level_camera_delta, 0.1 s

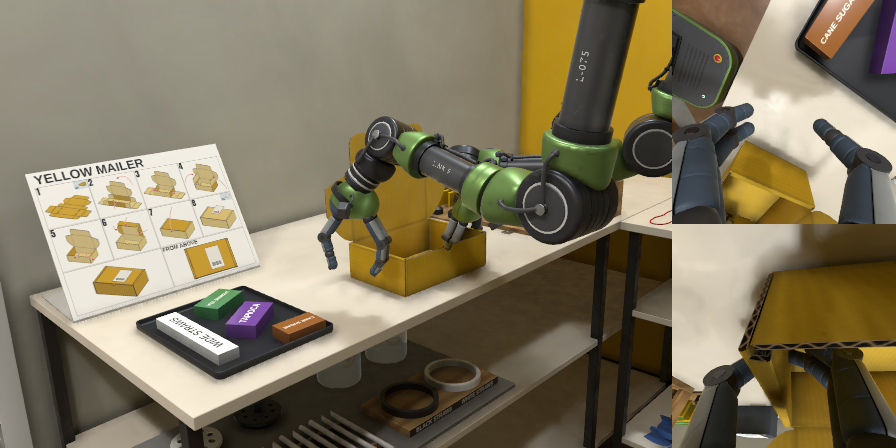R 253 482 1418, -17 94 30, -76 7 -64, 4, tips 0 -11 143, 12 10 143, -12 9 144. L 14 411 1151, -4 100 -6, -93 -2 36, 65, tips 0 42 146, 12 -41 147, -12 -40 147. Base. Camera 1306, -1 28 96, 100 5 0

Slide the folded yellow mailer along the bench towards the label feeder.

R469504537500501499496t500519490i500489496m500486494 L448509460488493504501t500500500i500500500m500500500 B500500500
